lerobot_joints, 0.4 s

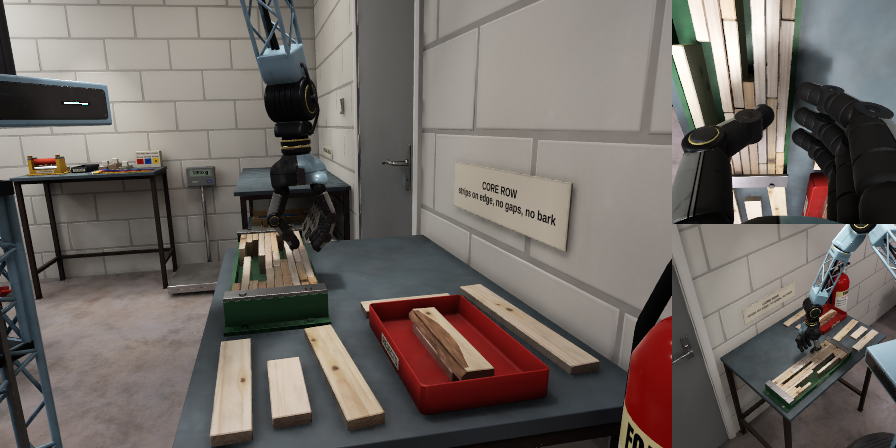R joints -14 53 23 116 -60 20 60, 544 312 103, 4 3 -100, 90 43 5, 22, tips 0 -23 176, 30 22 178, 0 22 178, -30 22 178. Torso joints 709. Camera 855 -524 336, -27 94 -22, 96 27 -3
{"j1.pos": -13.8, "j2.pos": 52.9, "j3.pos": 22.5, "j4.pos": 116.1, "j5.pos": -60.2, "j6.pos": 20.2, "j7.pos": 60.2, "grip.pos": 15, "thumb_x.pos": 0.0, "thumb_y.pos": -23.4, "thumb_z.pos": 175.8, "index_x.pos": 30.3, "index_y.pos": 22.0, "index_z.pos": 177.9, "middle_x.pos": 0.0, "middle_y.pos": 22.1, "middle_z.pos": 178.4, "ring_x.pos": -30.3, "ring_y.pos": 21.9, "ring_z.pos": 177.9, "t1.pos": 708.5}

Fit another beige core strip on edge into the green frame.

{"j1.pos": -12.5, "j2.pos": 52.3, "j3.pos": 24.2, "j4.pos": 116.5, "j5.pos": -60.0, "j6.pos": 21.5, "j7.pos": 59.7, "grip.pos": 33, "thumb_x.pos": 0.0, "thumb_y.pos": -37.6, "thumb_z.pos": 175.8, "index_x.pos": 30.3, "index_y.pos": 35.9, "index_z.pos": 177.9, "middle_x.pos": 0.0, "middle_y.pos": 35.2, "middle_z.pos": 178.5, "ring_x.pos": -30.3, "ring_y.pos": 35.8, "ring_z.pos": 177.9, "t1.pos": 708.9}
